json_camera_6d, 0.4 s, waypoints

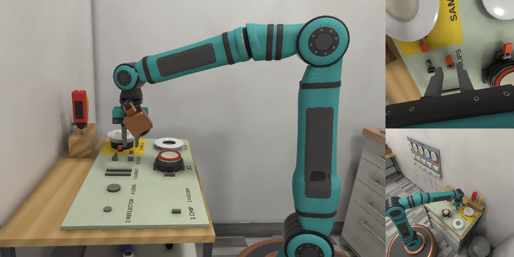R -208 49 970, -6 95 30, 99 2 12, 28. Camera 418, 6 -95 -30
{"arm": {"position": [-0.208, 0.049, 0.970], "rotation": [-0.110, -0.308, 0.945, 0.992, 0.023, 0.123], "gripper": 0.028}}

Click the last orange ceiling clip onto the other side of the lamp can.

{"arm": {"position": [-0.211, 0.078, 0.975], "rotation": [-0.111, -0.303, 0.947, 0.992, 0.029, 0.125], "gripper": 0.028}}
